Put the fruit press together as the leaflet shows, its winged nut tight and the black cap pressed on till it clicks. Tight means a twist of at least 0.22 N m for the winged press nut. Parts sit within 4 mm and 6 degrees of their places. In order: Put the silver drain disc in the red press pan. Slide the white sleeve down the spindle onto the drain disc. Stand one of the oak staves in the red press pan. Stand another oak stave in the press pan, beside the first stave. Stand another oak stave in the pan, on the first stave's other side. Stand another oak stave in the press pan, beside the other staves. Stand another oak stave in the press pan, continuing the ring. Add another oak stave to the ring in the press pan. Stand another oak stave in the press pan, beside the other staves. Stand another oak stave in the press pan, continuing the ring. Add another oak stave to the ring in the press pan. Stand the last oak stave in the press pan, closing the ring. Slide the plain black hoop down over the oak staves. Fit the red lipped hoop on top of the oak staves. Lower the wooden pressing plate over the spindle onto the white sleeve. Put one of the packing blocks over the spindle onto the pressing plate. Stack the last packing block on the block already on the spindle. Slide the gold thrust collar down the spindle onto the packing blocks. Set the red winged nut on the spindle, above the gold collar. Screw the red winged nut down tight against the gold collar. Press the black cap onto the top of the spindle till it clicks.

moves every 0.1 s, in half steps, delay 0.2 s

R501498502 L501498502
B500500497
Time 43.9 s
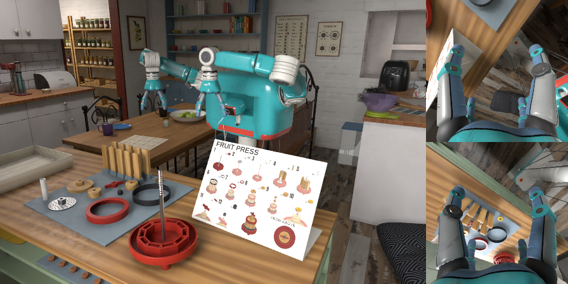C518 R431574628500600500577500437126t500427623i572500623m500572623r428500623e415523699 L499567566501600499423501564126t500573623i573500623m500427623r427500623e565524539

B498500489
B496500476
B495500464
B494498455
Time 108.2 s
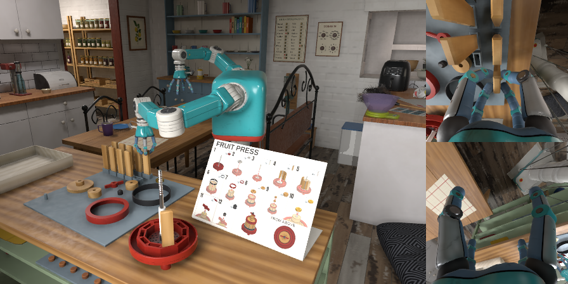C518 R452574736500600500485500401126t500427623i572500623m500572623r428500623e505523785 L425619589499600500480500598020t500516624i516500624m500483624r483500623e463568527

Lt500487492i481500488m500518489r518500489
Lt500483490i476500485m500523486r522500486
Lt500485491i478500486m500521487r521500487
Lm500520488r520500488
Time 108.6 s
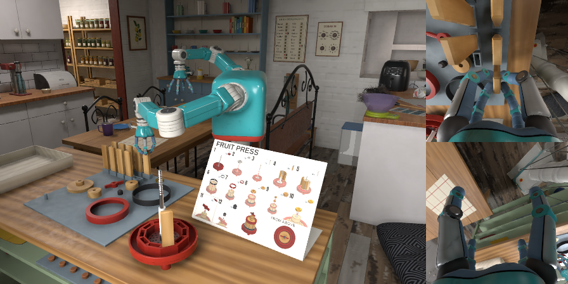C518 R452574736500600500485500401126t500427623i572500623m500572623r428500623e505523785 L425619589499600500480500598016t500515623i514500623m500485623r485500622e463568527

hold
hold
hold
hold
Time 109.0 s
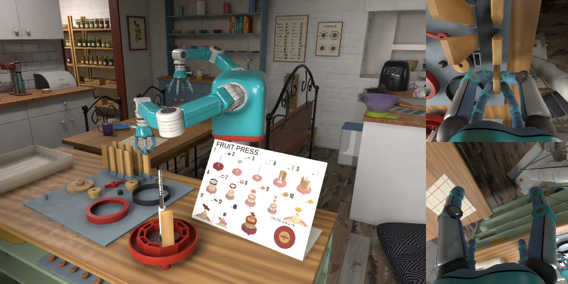C518 R452574736500600500485500401126t500427623i572500623m500572623r428500623e505523785 L425619589499600500480500598014t500514622i514500623m500486622r486500622e463568527

L502492501
L502468501
L503444497500498500500
L510430478500494500500
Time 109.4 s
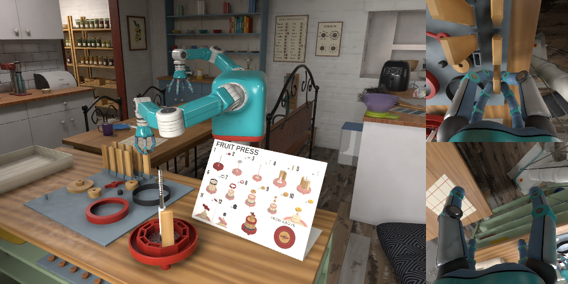C518 R452574736500600500485500401126t500427623i572500623m500572623r428500623e505523785 L425618589499600500480500598014t500514622i514500623m500486622r486500622e463568527

L519430454500486500500
L530446425500478500500
L538466405500474500500
L540474395500472500500
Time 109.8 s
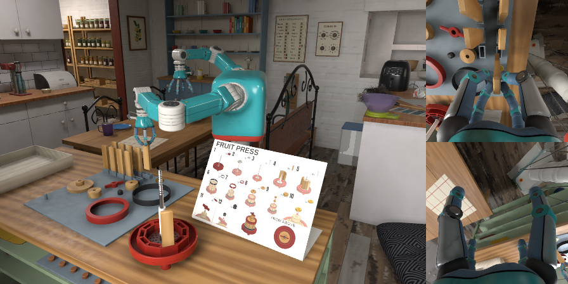C518 R452574736500600500485500401126t500427623i572500623m500572623r428500623e505523785 L427605585499600500475500597014t500514622i514500623m500486622r486500622e466560524

L540476397500470500500
L539476399500470500500
L540474395498470499500
L540474395498470499500
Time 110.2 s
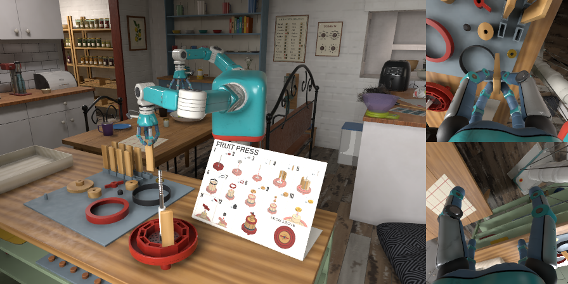C518 R452574735500600500485500401126t500427623i572500623m500572623r428500623e505523785 L435600563499600500455500589014t500514622i514500623m500486622r486500622e486546512

L540474395500470500500e590394526
L540474397500472500500
L540474395500470500500
L542476396499470498500
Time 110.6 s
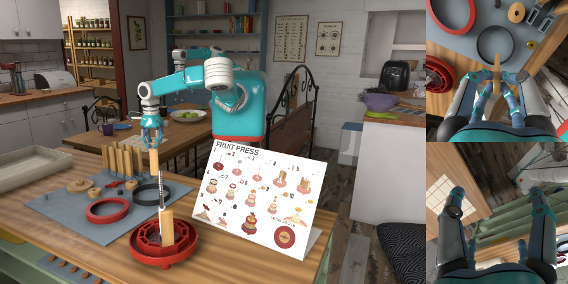C518 R452574736500600500485500401126t500427623i572500623m500572623r428500623e505523785 L444595541500600500436500577014t500514622i514500623m500486622r486500622e508522514

L540476395498470499500
L540476397500470500500
L540476395500470500500
L540476395498470499500
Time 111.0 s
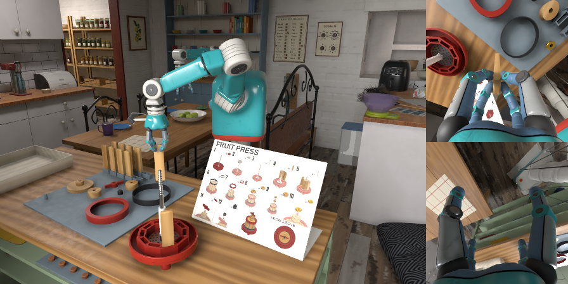C518 R452574736500600500485500401126t500427623i572500623m500572623r428500623e505523785 L453590519500600500420500560014t500514622i514500623m500486622r486500622e520510520

L540476395498470499500
L539476399500472500500
L542476397500470500500
L542476397498470499500
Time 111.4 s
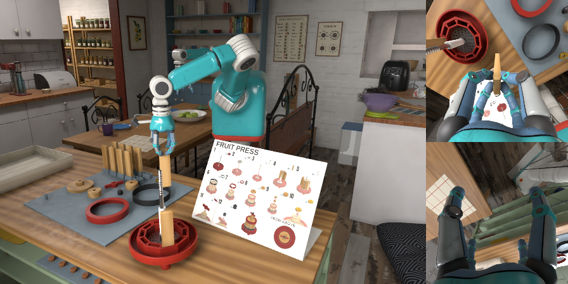C518 R452574736500600500485500401126t500427623i572500623m500572623r428500623e505523785 L461586496500600500409500541014t500514622i514500623m500486622r486500622e525508522

L542476397498470499500i478501487m500520489r520501489
L540476397500470500500i478501487r520501489
L539482401500470500500i478501487r520501489
L536506410498468499500i478501486r520501488
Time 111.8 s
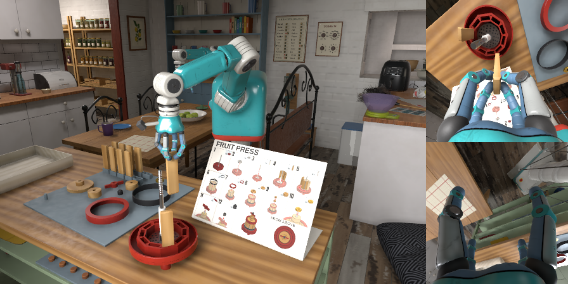C518 R452574736500600500485500401126t500427623i572500623m500572623r428500623e505523785 L470581474500600500402500519014t500514622i514500623m500486622r486500622e524510520

L530536425498464499500i478501486r520501488
L517570455500466500500i478501486r520501488
L505594483500470500500i478501486r520501488
L501590496498480499500i478501486r520501488
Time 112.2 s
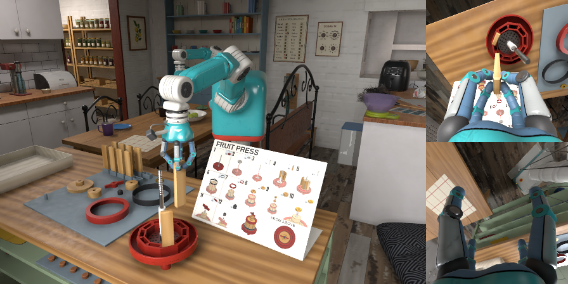C518 R452574736500600500485500401126t500427623i572500623m500572623r428500623e505523785 L478583455500600500400500495014t500514622i514500623m500486622r486500622e517518515

L502570501i478502486r520502488
L502536501i478502486r520502488
L502512501500500500500i478502486r520502488
Li478502486r520502488
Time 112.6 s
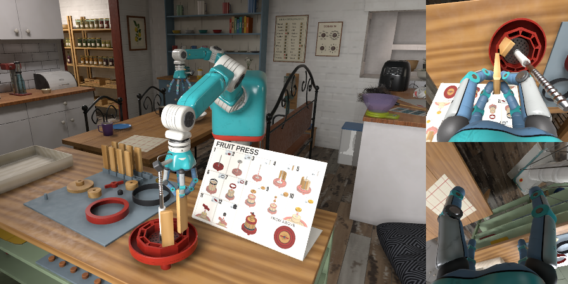C518 R452574735500600500485500401126t500427623i572500623m500572623r428500623e505523785 L479601453500600500402500480014t500514622i514500623m500486622r486500622e513524512

Li478502486r520502488
Li478502486r520502488
Li478502486r520502488
L500498500i478502486r520502488
L490506499502500501500i478502486r520502488
L482516497i478502486r520502488
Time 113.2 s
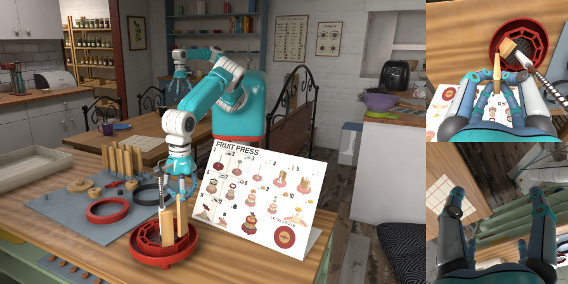C518 R452574735500600500485500401126t500427623i572500623m500572623r428500623e505523785 L479603453500600500402500480014t500514622i514500623m500486622r486500622e513524512

L486520498502500499500i478502486r520502488
L494518498i478502486r520502488
L500520500i478502486r520502488
L502522499i478502486r520502488
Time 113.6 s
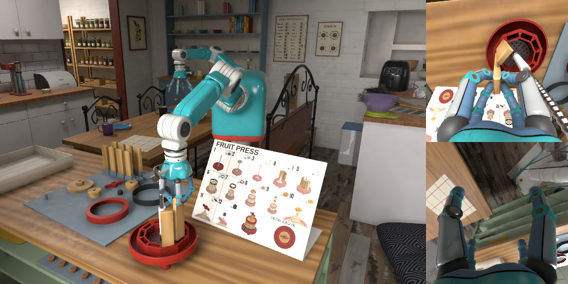C518 R452574735500600500485500401126t500427623i572500623m500572623r428500623e505523785 L476606452501600501402501480014t500514622i514500623m500486622r486500622e510527511

L502528501i478502486r520502488
L502528501i478502486r520502488
L502516501i478502486r520502488
L502504501i478502486r520502488
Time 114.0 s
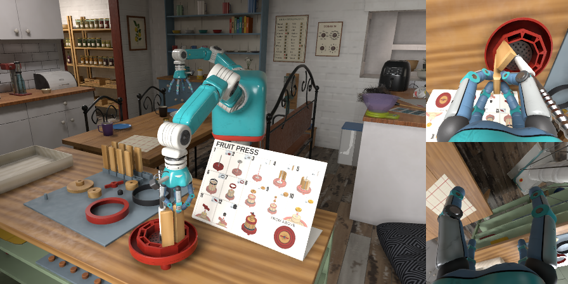C518 R452574735500600500485500401126t500427623i572500623m500572623r428500623e505523785 L476611452501600501402501480014t500514622i514500623m500486622r486500622e509530510

Li478502486r520502488
Li478502486r520502488
Lt500489494i483502490m500515492r516502492
Lt500496498i494501497m500505497r506501497
Lt500501500i501500500m500499500r499500500
Lt500502500i502500500m500498500r498500500
Lt500503500i503500500m500497500r497500500
Lt500504500i504500500m500496500r496500500
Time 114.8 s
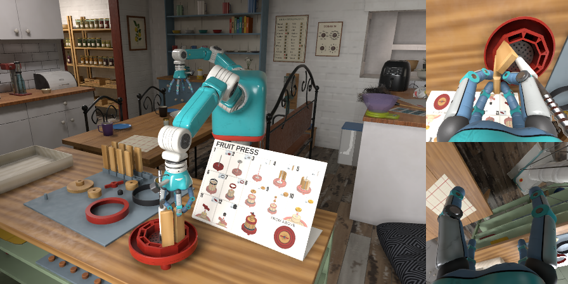C518 R452574736500600500485500401126t500427623i572500623m500572623r428500623e505523785 L476614452501600501402501480018t500516623i516500623m500484623r484500623e508531510

Lt500506500i507500500m500494500r494500500
Lr494500500
Li503500500r497500500
Li501500500
hold
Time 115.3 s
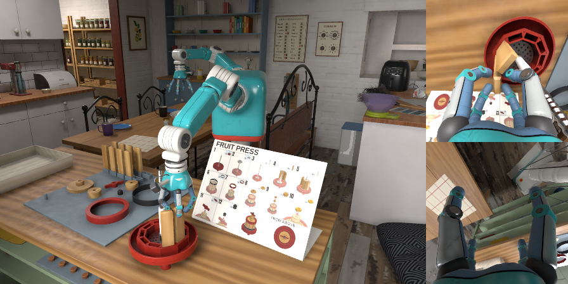C518 R452574736500600500485500401126t500427623i572500623m500572623r428500623e505523785 L476614452501600501402501480029t500522623i522500623m500479623r479500623e508531510

hold
L500494500
L501474498
L506450500
L527442506500506500500
L547450518500514500500
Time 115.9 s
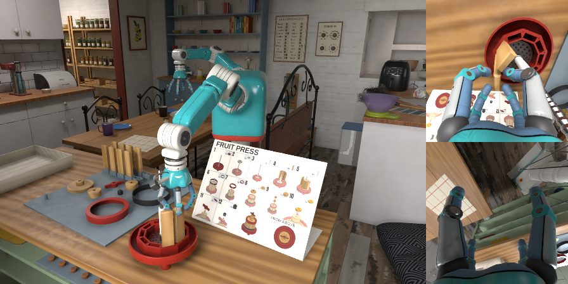C518 R452574735500600500485500401126t500427623i572500623m500572623r428500623e505523785 L476610452501600501402501480032t500523623i523500623m500477623r478500623e509530510

L539470546500522500500e554448524
L515490573500530500500
L479500588500532500500
L453500591500530500500
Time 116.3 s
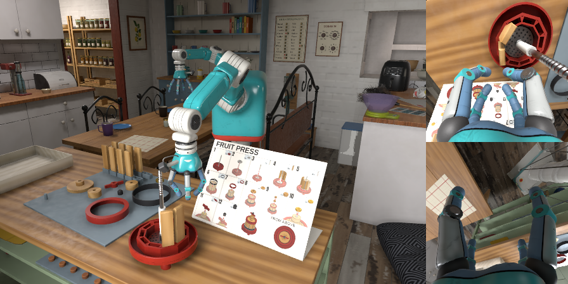C518 R452574735500600500485500401126t500427623i572500623m500572623r428500623e505523785 L483602457501600501401501489032t500523623i523500623m500477623r478500623e517520514

L443500592502530501500
L443502592502530501500
L443502592500530500500
L443500590500530500500
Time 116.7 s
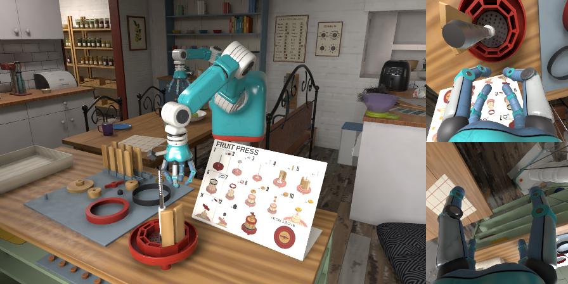C518 R452574736500600500485500401126t500427623i572500623m500572623r428500623e505523785 L475603476501600500401501512032t500523623i523500623m500477623r478500623e522513518

L443502590502528501500
L443502592502528501500
L445502592502530501500
L445500590500530500500
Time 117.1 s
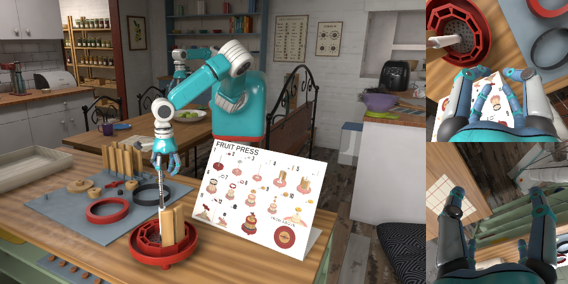C518 R452574736500600500485500401126t500427623i572500623m500572623r428500623e505523785 L462603496501600500406501534032t500523623i523500623m500477623r478500623e519512519

L443500592500530500500
L443502592502528501500
L443502592501528502500
L445500590501530502500
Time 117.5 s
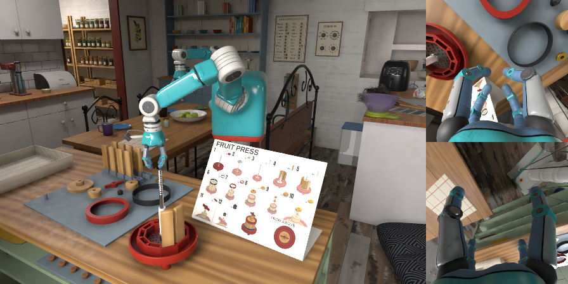C518 R452574736500600500485500401126t500427623i572500623m500572623r428500623e505523785 L448604518501600500418501557032t500523623i523500623m500477623r478500623e513517516

L445500590500530500500
L445502590500528500500
L443502592502528501500e417586499
L443500592502530501500
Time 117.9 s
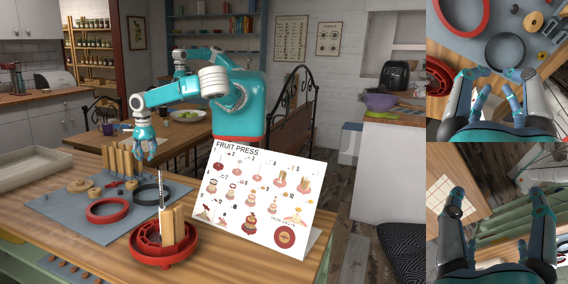C518 R452574736500600500485500401126t500427623i572500623m500572623r428500623e505523785 L435605538501600500432501573032t500523623i523500623m500477623r478500623e502531511

L443500592500530500500
L445502590500530500500
L445502590499530502500
L445502592499530502500
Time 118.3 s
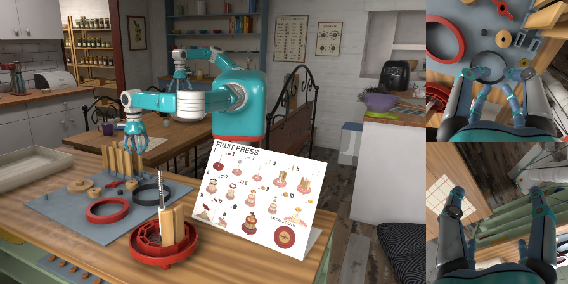C518 R452574736500600500485500401126t500427623i572500623m500572623r428500623e505523785 L422605557501600500450500587032t500523623i523500623m500477623r478500623e483549513

L447502591500528500500
L448506587500528500500
L464522562500520500500
L480534534501510502500
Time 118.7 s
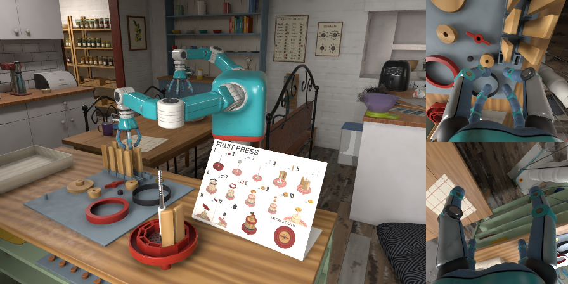C518 R452574736500600500485500401126t500427623i572500623m500572623r428500623e505523785 L411606575500600500468500595032t500523623i523500623m500477623r478500623e464559525

L494524513501504502500
hold
L502498501
hold
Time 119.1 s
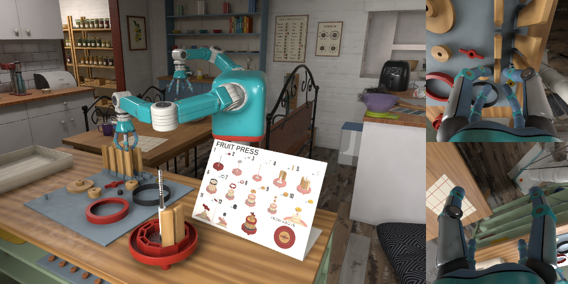C518 R452574735500600500485500401126t500427623i572500623m500572623r428500623e505523785 L405612584500600500478500598032t500523623i523500623m500477623r478500623e457564533

hold
hold
L502514499500502500500
L504530499500504500500
L504532501
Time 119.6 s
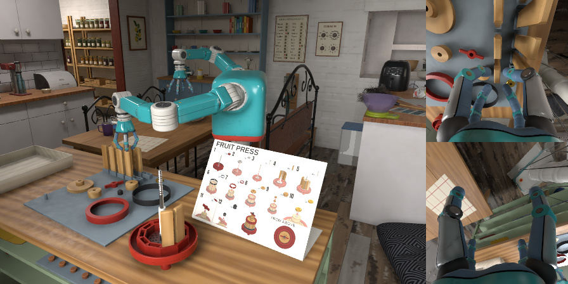C518 R452574736500600500485500401126t500427623i572500623m500572623r428500623e505523785 L405612584500600500478500598032t500523623i523500623m500477623r478500623e457564533

L502524501
hold
L502502499
hold
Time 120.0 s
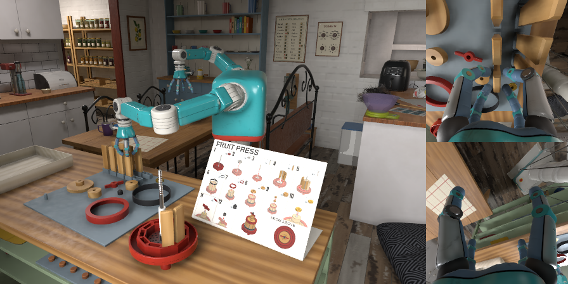C518 R452574736500600500485500401126t500427623i572500623m500572623r428500623e505523785 L406619584500600500480500598032t500523623i523500623m500477623r478500623e457567533

Lt500496500i495500500m500504500r504500500
hold
Lt500496500i495500500m500504500
Lt500496500i495500500m500505500r504500500
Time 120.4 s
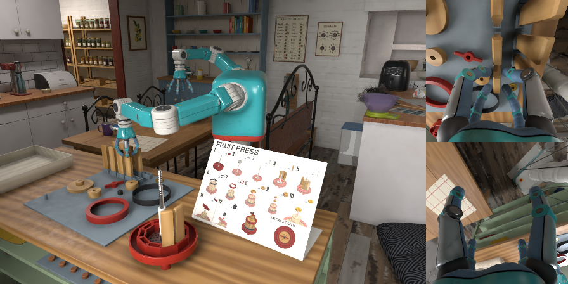C518 R452574736500600500485500401126t500427623i572500623m500572623r428500623e505523785 L406619584500600500480500598029t500521623i521500623m500479623r479500623e458567533

Lt500496500i495500500r504500500
Lt500496500i495500500m500505500
Lt500501500i500500499m500505500r504500500
Lt500497498i494500497m500505498r505500498
Lt500490495i485500492m500513493r513500493
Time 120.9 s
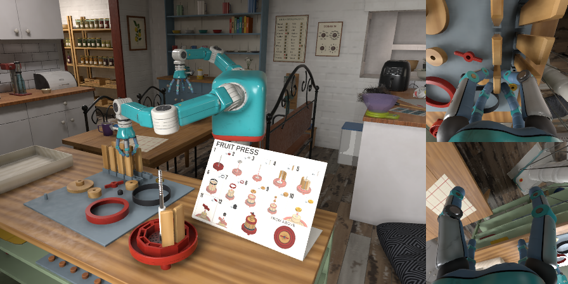C518 R452574736500600500485500401126t500427623i572500623m500572623r428500623e505523785 L406619584500600500480500598019t500516623i516500624m500484623r483500623e458567533

Lt500484492i478500488m500520488r520500488
Lt500485492i478500487m500520487r521500487
Lr520500488
hold
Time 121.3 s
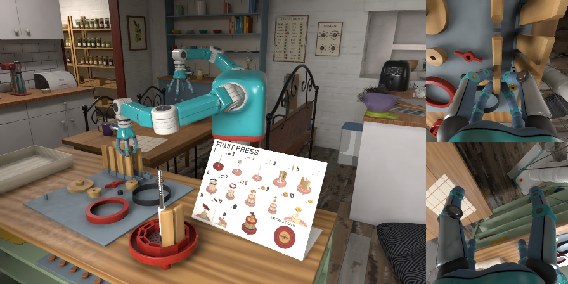C518 R452574736500600500485500401126t500427623i572500623m500572623r428500623e505523785 L406619584500600500480500598015t500515622i514500622m500486622r485500622e458567533

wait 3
L502484501
L502464501
L500440500
L502424501
L502414501
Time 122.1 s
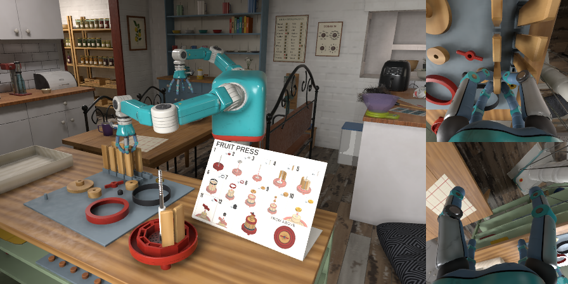C518 R452574736500600500485500401126t500427623i572500623m500572623r428500623e505523785 L406614584500600500480500598015t500515622i513500622m500486622r485500622e457566533

L502406501
L500404500e492446506
L500404500i480501488r520501488e496434507
L502414499e498434508
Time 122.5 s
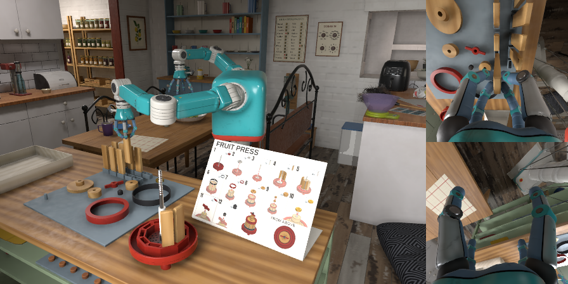C518 R452574736500600500485500401126t500427623i572500623m500572623r428500623e505523785 L406596584500600500480500598015t500515622i513500622m500486622r485500622e456558533

L504430499e500448506
L502454499e501466504
L502480501e502486501
Li480501488r520501488
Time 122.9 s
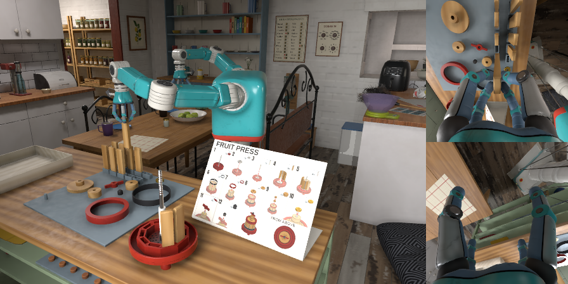C518 R452573736500600500485500401126t500427623i572500623m500572623r428500623e505523785 L406579584500600500479500598015t500515622i513500622m500486622r485500622e456545534

Lt500486492i480501488r520501488
Li480501488r520501488
Li480501488r520501488 B502500496
Li480501488r520501488 B509500483
Li480502488r520502488 B517499465
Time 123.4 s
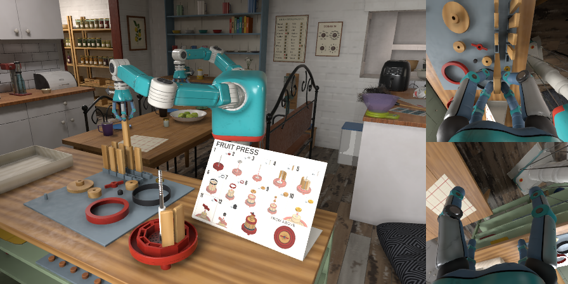C518 R452574736500600500485500401126t500427623i572500623m500572623r428500623e505523785 L406578584500600500479500598015t500515622i513500622m500486622r485500622e456543535

R497500503 L495498505i480502488r520502488 B524499448
R499500504 Li480502488r520502488 B530497437
R501498502 L499498504i480502488r520502488 B532496435
Li480502488r520502488 B531494444
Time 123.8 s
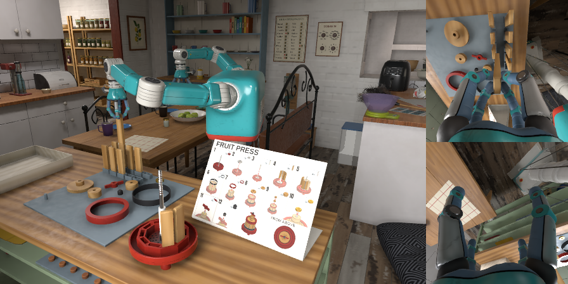C518 R453573743500600500476500403126t500427623i572500623m500572623r428500623e510523788 L394578596500600500488500599015t500515622i513500622m500486622r485500622e440543543

R502498501 Li480502488r520502488 B527492461
L503496497i480502488r520502488 B521490483
L502496494i480502488r520502488 B512489501
R502496494 L505496491i480502488r520502488 B501487513
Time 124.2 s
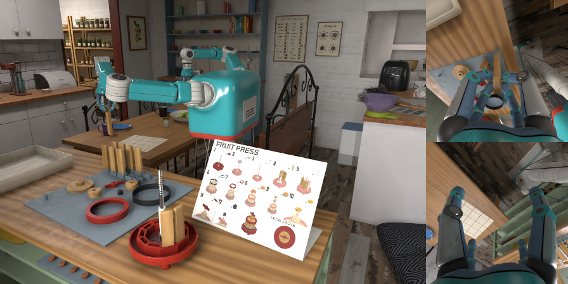C518 R461574761500600500456500410126t500427623i572500623m500572623r428500623e527523792 L372578630500600500510500600015t500515622i513500622m500486622r485500622e405543568

L509494492i480502488r520502488 B489488511
Li480502488r520502488 B477490496
Li480502488r520502488 B465492481
Li480502488r520502488 B456494477
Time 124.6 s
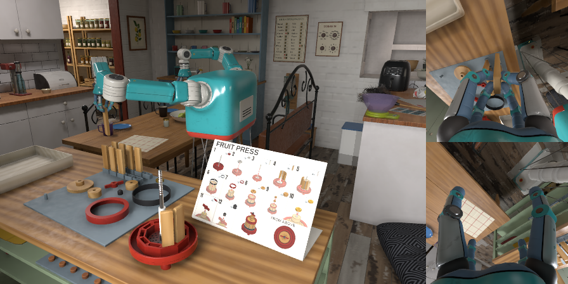C518 R456574759500600500459500409126t500427623i572500623m500572623r428500623e521523793 L371579626500600500506500600015t500515622i513500622m500486622r485500622e407543565

R509496498 L507494498i480502488r520502488 B448495476
Li480502488r520502488 B441496476
Li480502488r520502488 B436497477
R504496499 Li480502488r520502488 B434498478
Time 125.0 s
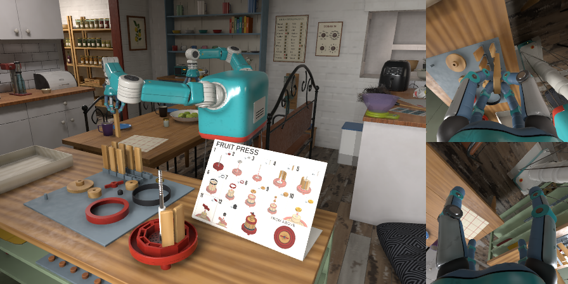C518 R470574753500600500460500409126t500427623i572500623m500572623r428500623e537523786 L386578619500600500506500600015t500515622i513500622m500486622r485500622e424543557

Li480502488r520502488 B434499480
Li480503488r520502488 B436499481
R499498498 L501498498i480503488r520503488 B440499483
Li480503489r520503488 B447500484
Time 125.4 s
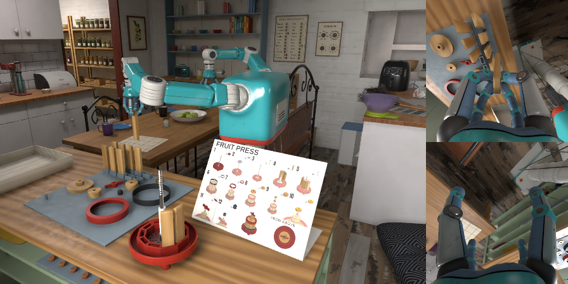C518 R499574741500600500458500409126t500427623i572500623m500572623r428500623e564523774 L413578607500600500507500600015t500515622i513500622m500486622r485500622e448543546

Li480503489r520503488 B457500484
R497500503 Li480503489r520503488 B466500486
Li480503488m499519488r520503488 B478500487
Li480503488m499519488r520503488 B490500487
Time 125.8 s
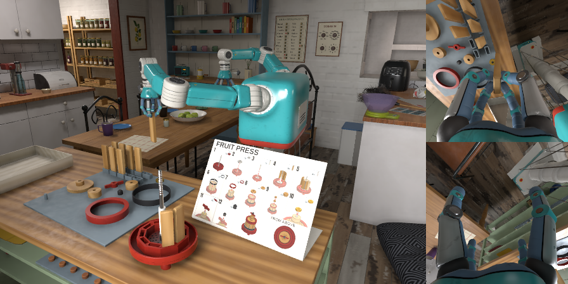C518 R520573731500600500458500409126t500427623i572500623m500572623r428500623e584523764 L434578598500600500507500600015t500515622i513500623m500486622r485500622e468543537

Li480503488m499519488r520503488
Li480503488m499519488r520503488
Li480503488m499519488r520503488
Li480503488m499519488r520503488
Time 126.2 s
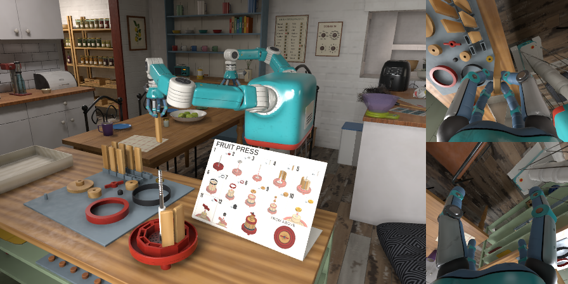C518 R527573730500600500456500410126t500427623i572500623m500572623r428500623e593523762 L439578598500600500509500600015t500515622i513500623m500486622r485500622e471543537

Li480503488m499519488r520503488
Li480503488m499519488r520503488
Li481503488m499519488r520503488
Li481503488m499519488r520503488
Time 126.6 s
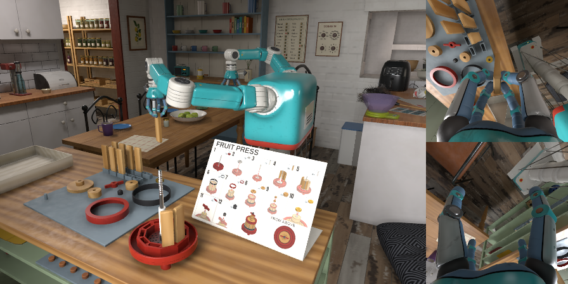C518 R528573730500600500456500410126t500427623i572500623m500572623r428500623e593523762 L439578599500600500510500600015t500515622i513500623m500486622r485500622e471543537

Li481503489r520503488
L501496496i481503489r520503488 B500500500
L491498473500496500500i481503489m499519489r520503488
L481498443500494500500i481503489m499519489r520503488
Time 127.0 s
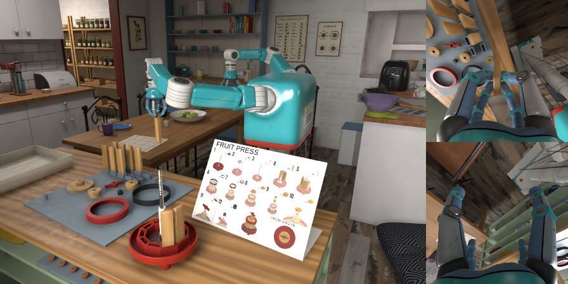C518 R528574730500600500456500410126t500427623i572500623m500572623r428500623e593523762 L438578599500600500510500600015t500515622i513500622m500486622r485500622e471543537

L477496414500492500500i481503489m499519489r520503488
L475496399500490500500i481504489m499519489r520503488
L479496392500488500500i481504489m499519489r520503488
L488496390499488502500i481504489m499519489r520503488
